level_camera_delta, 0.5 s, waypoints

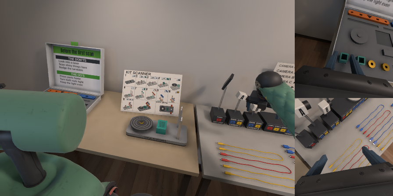R 594 423 646, 41 88 24, 71 -14 -69, 110. L -811 612 885, 15 71 69, 98 0 -21, 38. Base. Camera 679, 3 50 86, 100 -6 0

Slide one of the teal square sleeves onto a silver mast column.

R500500500 L500507500 B500500500
